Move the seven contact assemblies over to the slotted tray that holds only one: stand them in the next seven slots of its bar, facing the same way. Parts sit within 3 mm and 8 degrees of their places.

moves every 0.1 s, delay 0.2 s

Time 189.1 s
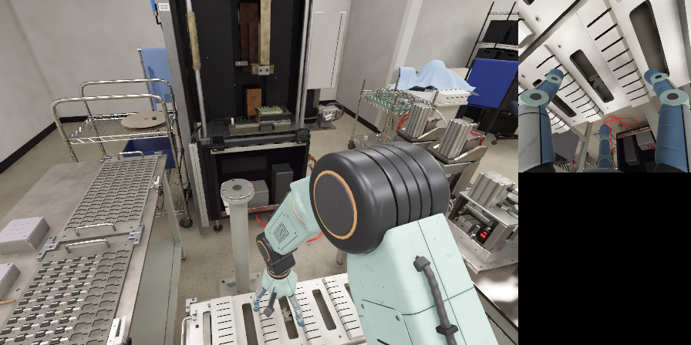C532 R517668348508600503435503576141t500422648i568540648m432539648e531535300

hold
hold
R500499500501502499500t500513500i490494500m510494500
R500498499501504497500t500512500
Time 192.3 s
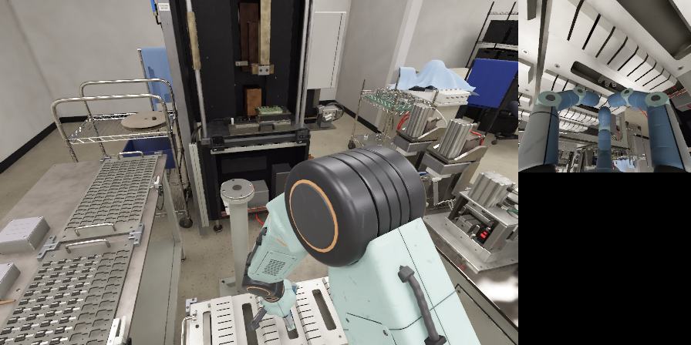C532 R521670344528593523472485595011t500484632i511506631m489506631e524535297

R501502498503503501500i501501501
R501502498503503501500
R501502499503503501500
R501502498503503501500
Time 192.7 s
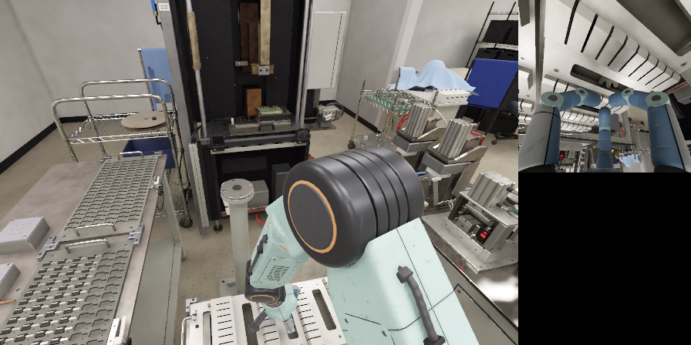C532 R521671343528592527476480595014t500485633i513508633m487508633e524535297

R501502498503503502500
R501502498503503502500
R502503499503503502500
R501504499503502502500
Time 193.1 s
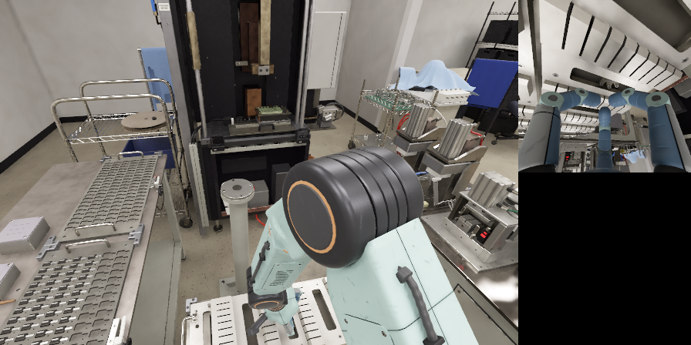C532 R522672343527592530482474595014t500485633i513508633m487508633e524535297

R502507500502501501500
R502509501501501500500
R502506501
hold
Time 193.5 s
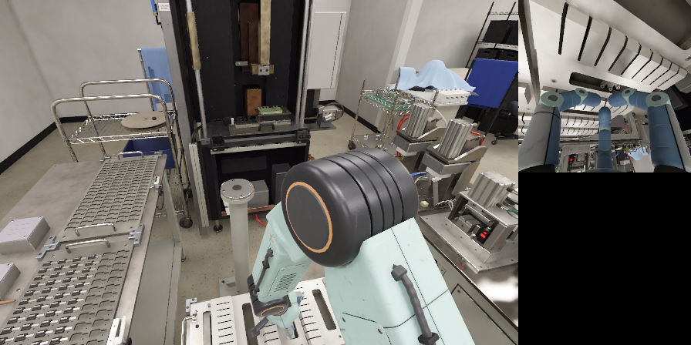C532 R522675343526591532484472595014t500485633i513508633m487508633e523537298

hold
hold
R500495501t500498500i502501500m498501500
R500490501
R500488500
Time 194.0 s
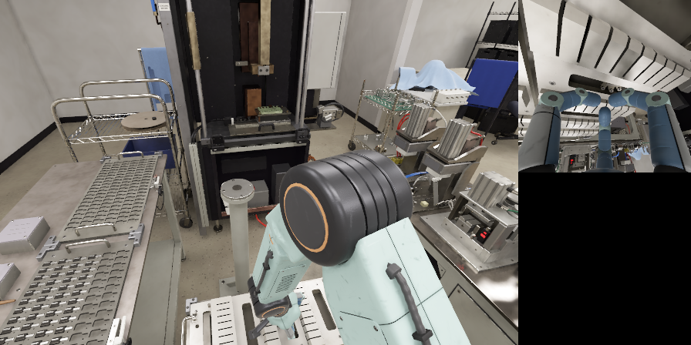C532 R523674343526591532484472595014t500485633i513508633m487508633e524537298

R500489500
R500493500
hold
hold
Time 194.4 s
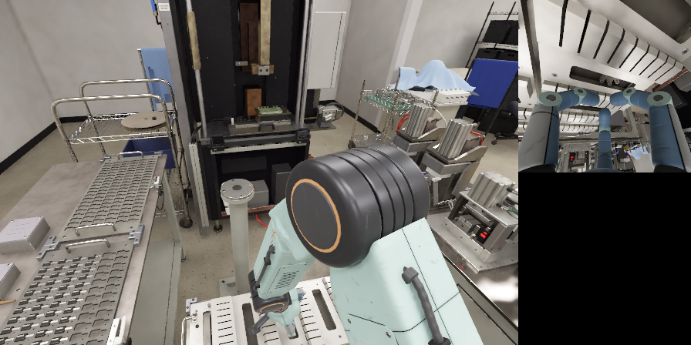C532 R523670343526591532484472595018t500483633i514509633m486509633e525534296

hold
Rt500498502i502501502m498501502
Rt500484511i514508511m486508511
Rt500463516i535520517m465520517
Rt500444512i545526513m455526513
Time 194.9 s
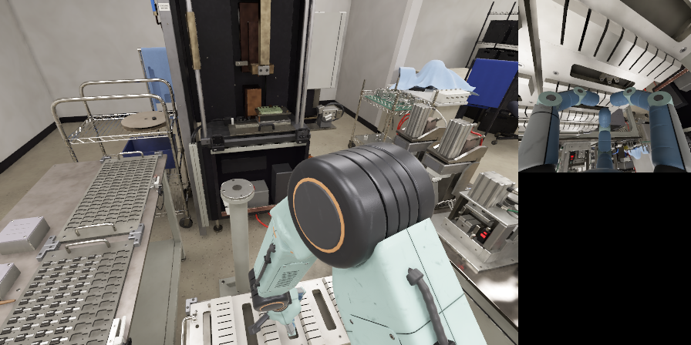C532 R523670343526591532484472595033t500475639i521512639m479512639e525534295

Rt500451504i541523504m459524504
Ri528516498m472516498
Rt500487497i515508497m485508497
hold
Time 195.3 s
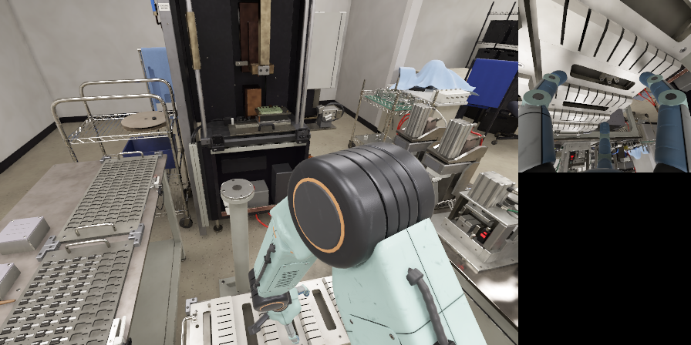C532 R523670343526591532484472595135t500423648i564537648m435538649e525534296

hold
R499497502498499500500
R497494505496498500500
R496494509493496500500
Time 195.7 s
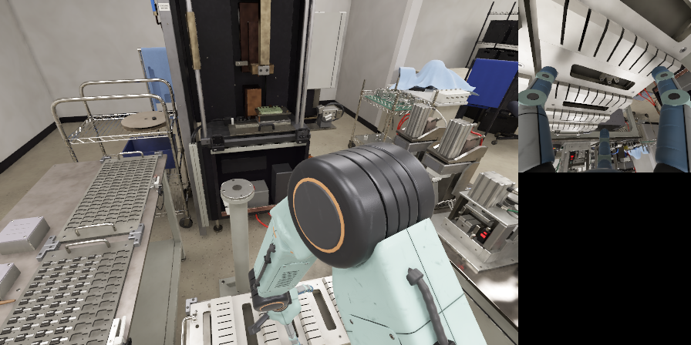C532 R522670343526592531483473595142t500418646i571541647m429541647e525533295

R495496511491493500500
R493497513489491502500
R492497515489490504500
R492498516490488506500
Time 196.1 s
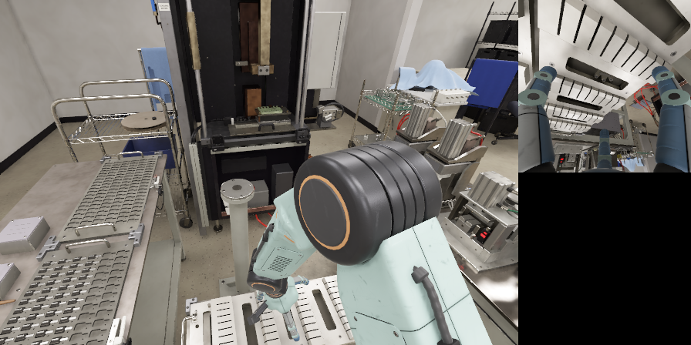C532 R519667348522596519473487595142t500418646i571541647m429541647e527534297

R492499515492487508500
R492500515494487510500
R492500515497487511500
R493501514500486511500
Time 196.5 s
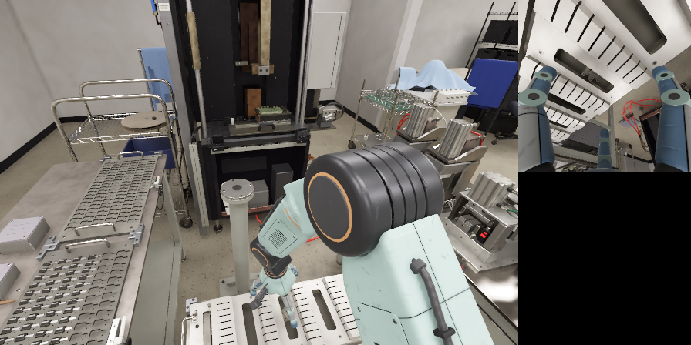C532 R515667355507599511456493590142t500418646i571541647m429541647e531536300

R494503512502487510500
R495506510502490508500
R497510507502493506500
R498513504502496503500
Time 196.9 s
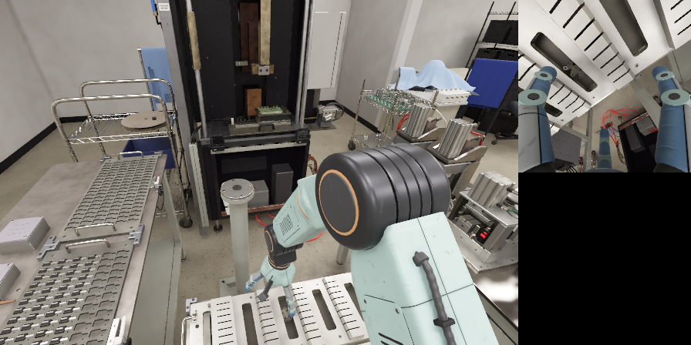C532 R512669360492599513443485581142t500418646i571541647m429541647e534538303

R500512501
R500508500
hold
hold
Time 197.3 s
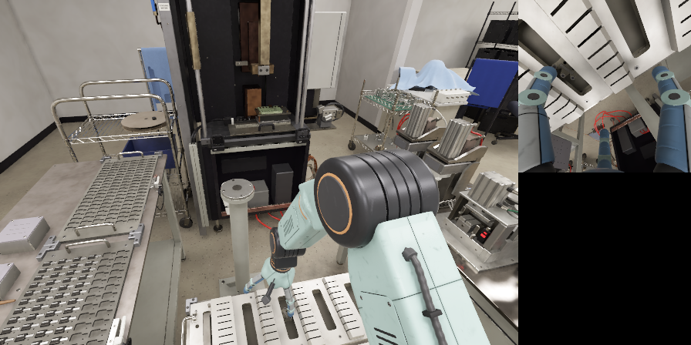C532 R512673361490598514442483579142t500418646i571541647m429541647e534541306

hold
R499502499
R499505499
R499506500
R500506500
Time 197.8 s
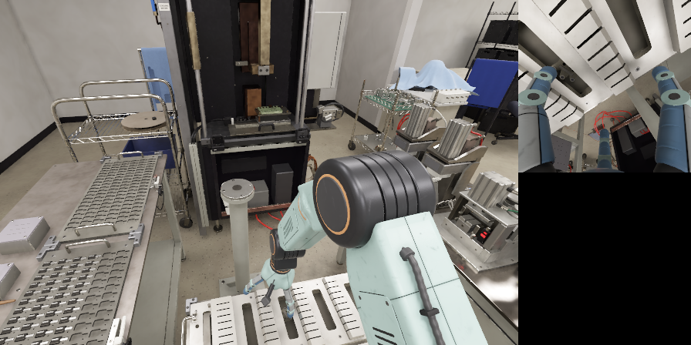C532 R512674360490598514442483579142t500418646i571541647m429541647e533541306

R500505500
R500503500
R499502500
R499501499
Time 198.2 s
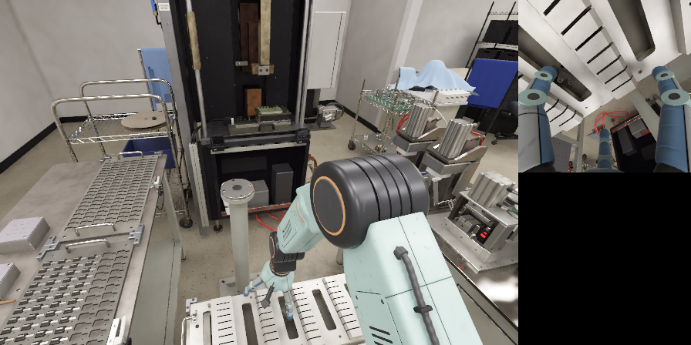C532 R512676361490598514442483579142t500418646i571541647m429541647e533542307

R498501499
R497500499
R497500499
R497500499
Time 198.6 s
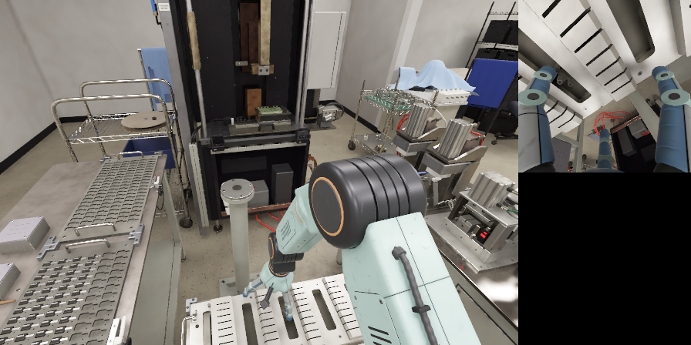C532 R511676360490599514442483579142t500417646i571541647m429541647e532543307

R497500499
R497500500
hold
hold
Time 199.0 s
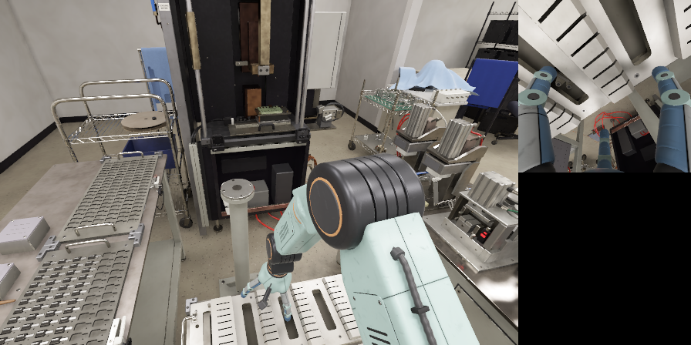C532 R509676360490598514442483579142t500418646i571541647m429541647e532543307

hold
R500497501
R501495503
R501496507
R502497511
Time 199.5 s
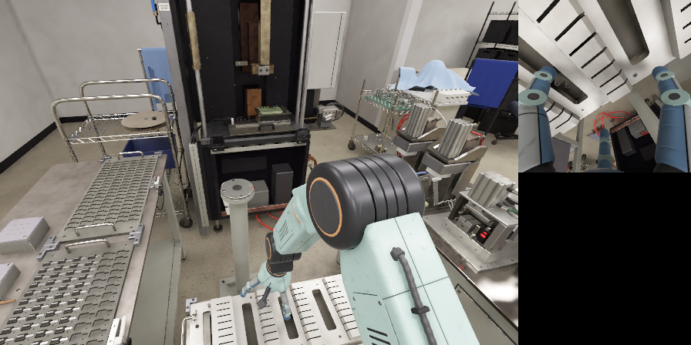C532 R510675360490598514442483579142t500418646i571541647m429541647e532542307

R502498513
R502500511
R501502509
R501504506
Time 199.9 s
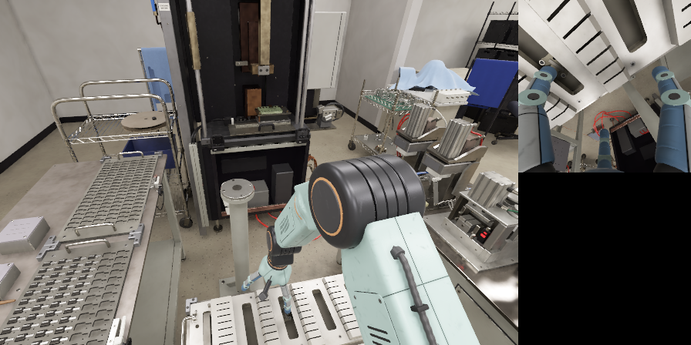C532 R510675366490598514442483579142t500418646i571541647m429541647e533544308

R501504503
R500503501
R499502500
R499501499
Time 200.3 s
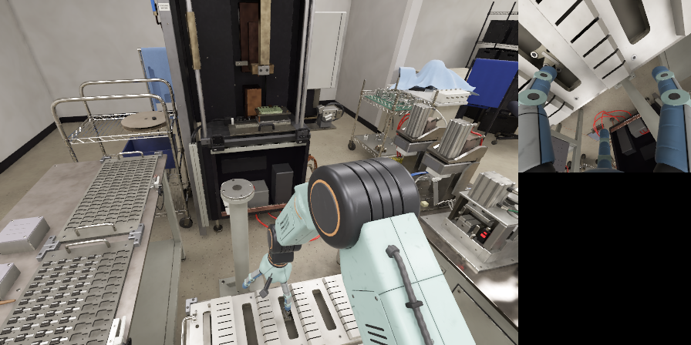C532 R510676367490598514442483579142t500418646i571541647m429541647e533545309

R499500498
R498500497
R498500497
R498500498
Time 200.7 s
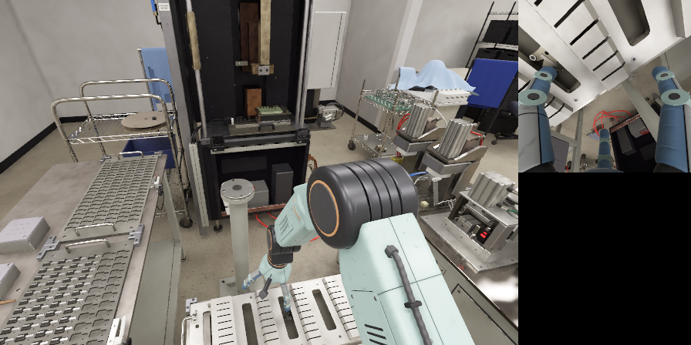C532 R510676366490598514442483579142t500418646i571541647m429541647e532545309

hold
hold
hold
R500498502
R500496503
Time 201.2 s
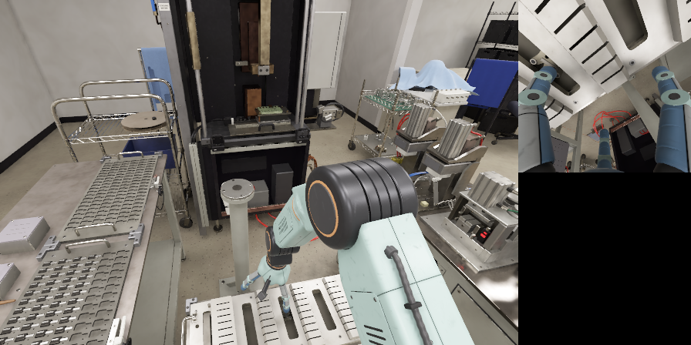C532 R509676366490598514442483579142t500418646i571541647m429541647e532545309

R500496506
R500498510
R500502512
R500505512
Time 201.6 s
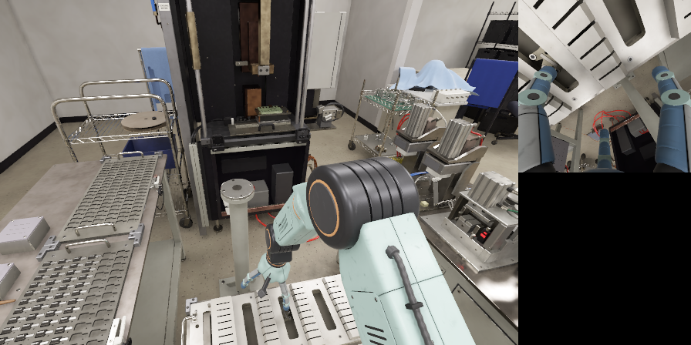C532 R509675368490598514442483579142t500418646i571541647m429541647e532545309

R500507507
R500508503
R500506499
R500505496
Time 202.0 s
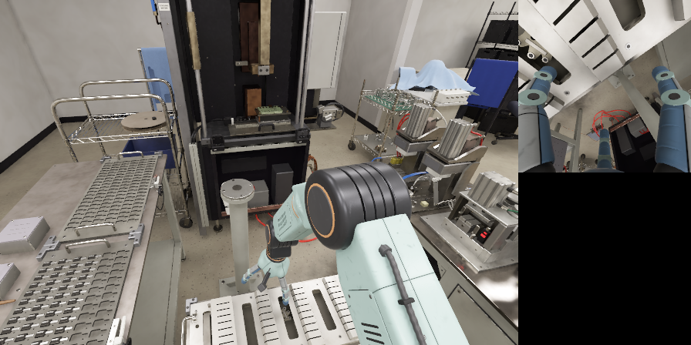C532 R509677372490599514442483579142t500418646i571541647m429541647e532549312

R500502495
R501500496
R501500496
R501501495
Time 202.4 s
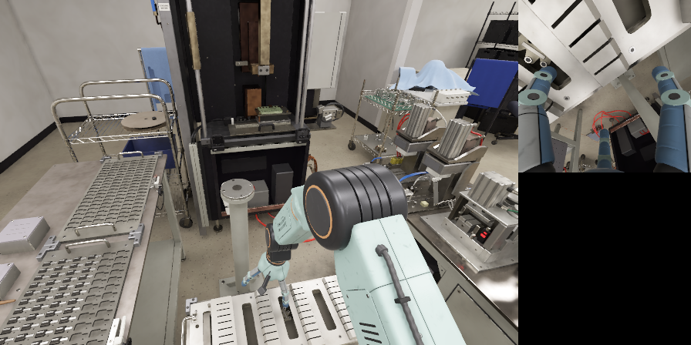C532 R509679370490598514442482579142t500418646i571541647m429541647e532549312

R501500495
R501499496
R501500496
R500500497
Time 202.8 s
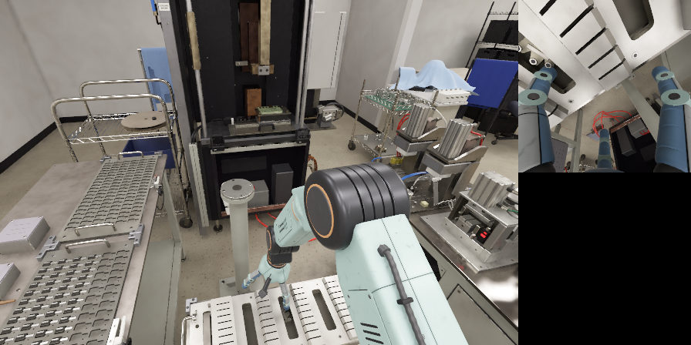C532 R510679368490598514442483579142t500418646i571541647m429541647e532548311

R500500498
hold
hold
hold
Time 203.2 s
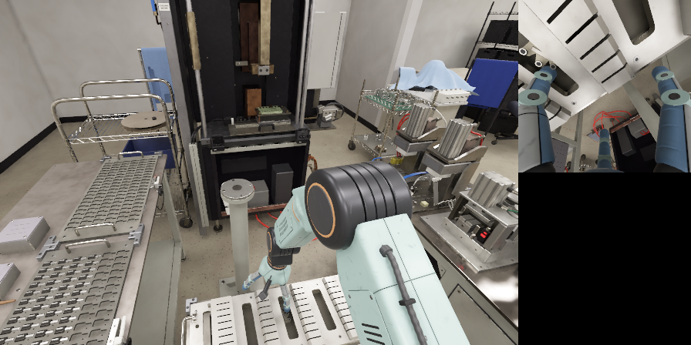C532 R510679367490598514442483579142t500418646i571541647m429541647e532547311

R500499499
R501499498
R501500497
R501500496
R501500495
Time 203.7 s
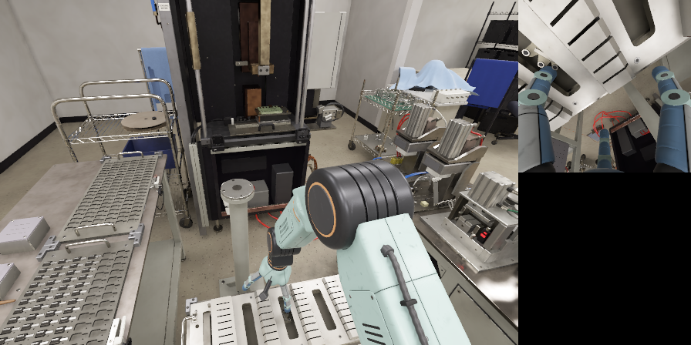C532 R510679367490598514442482579142t500418646i571541647m429541647e532547310

R501500496
R500500497
R500500497
hold
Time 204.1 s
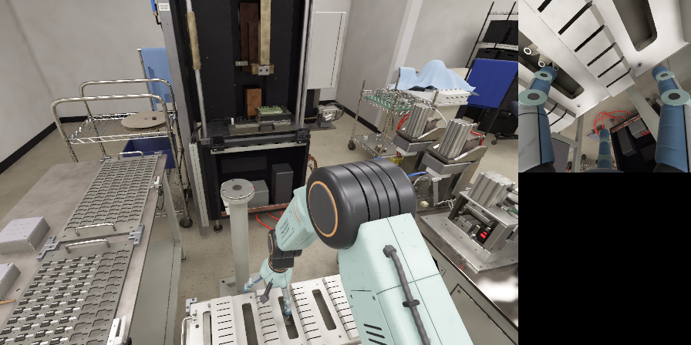C532 R511679365490598514442483579142t500418646i571541647m429541647e532546310

hold
hold
R500500502
R499500505
R498500507
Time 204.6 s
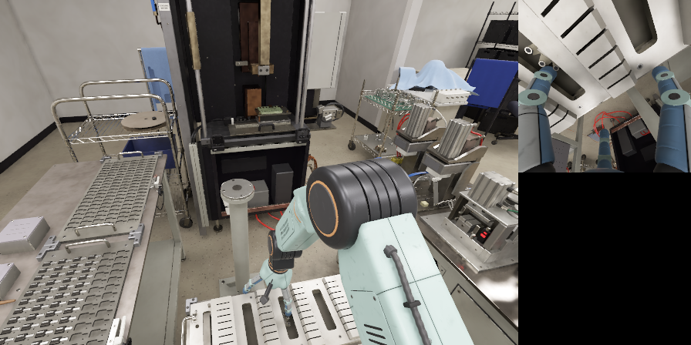C532 R511678365490598514442483579142t500418646i571541647m429541647e532546310

R497500507
R496500505
R494500504
R494500502
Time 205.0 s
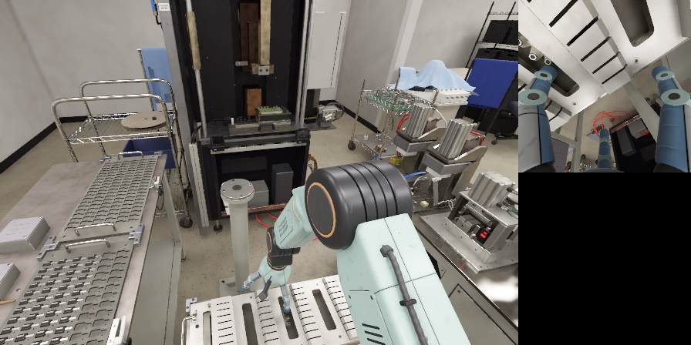C532 R510679367490599514442483579142t500418646i571541647m429541647e532547311

R496500500
R498500498
R499500497
R500500496
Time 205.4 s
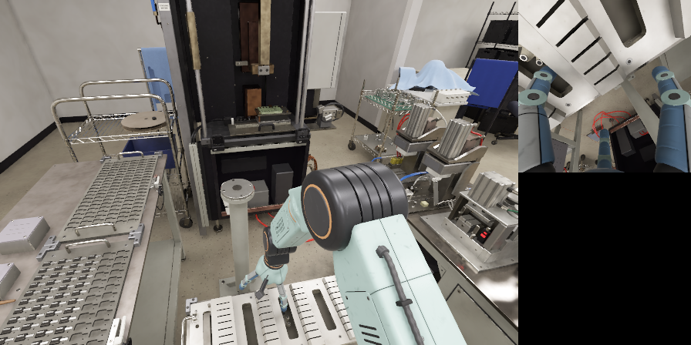C532 R508679367490598514442483579142t500418646i571541647m429541647e531548311

R501500496
R502500497
R503500497
R503500496
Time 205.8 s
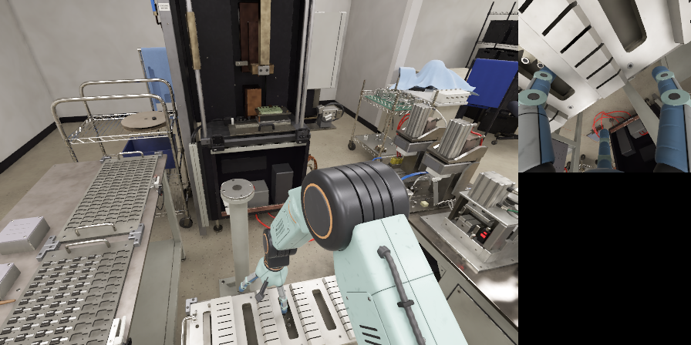C532 R508679366490598514442482579142t500418646i571541647m429541647e531547310

R502500496
hold
hold
hold
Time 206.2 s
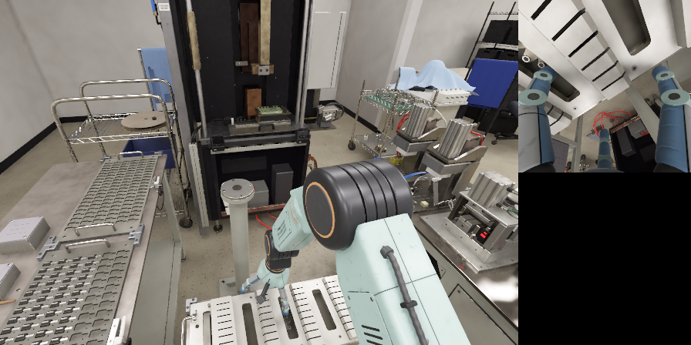C532 R509679365490598514442483579142t500418646i571541647m429541647e531546310

R500495501
R500490500
R502484496498499498500
R504481489497497496500
R508485478495496494500
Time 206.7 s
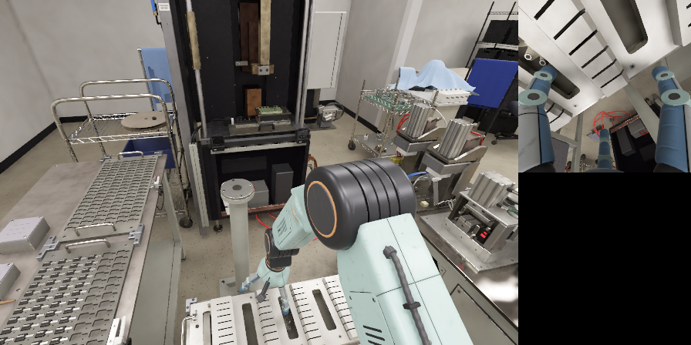C532 R509676364490599514442483579142t500418646i571541647m429541647e532543308

R511491468494496492500
R511496465494496492500
R511500467495497493500
R509503473496497494500
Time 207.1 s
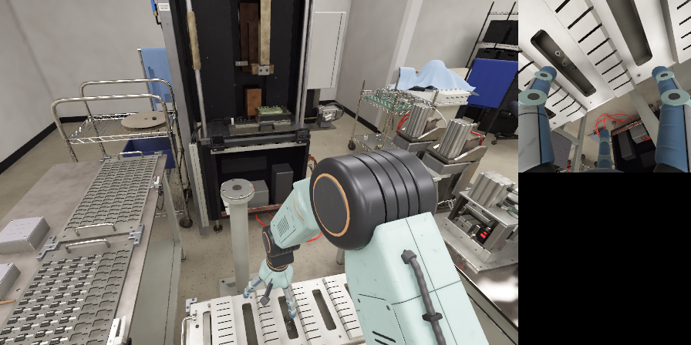C532 R513670353499600507436494577142t500418646i571541647m429541647e532537302

R507505479496497495500
R505506486
R503507493
R501505496499500499500
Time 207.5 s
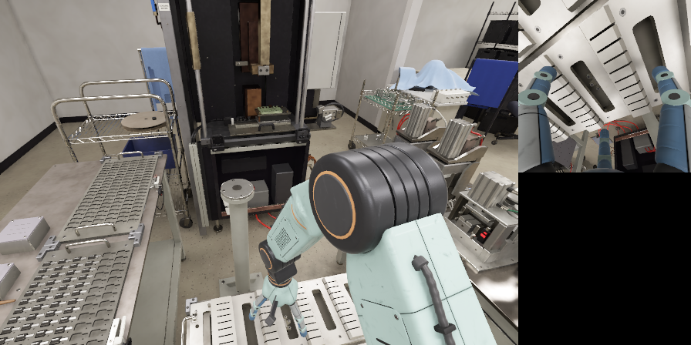C532 R517672342507600501433504574142t500418646i571541647m429541647e531536300

R500501499
hold
hold
R501504500
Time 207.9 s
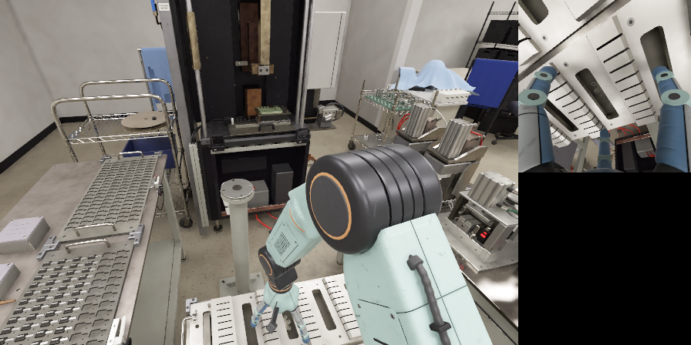C532 R518673341508600500433505574142t500418646i571541647m429541647e531536301

R501508499499499500500
R501508499
R501506500500499500500
hold
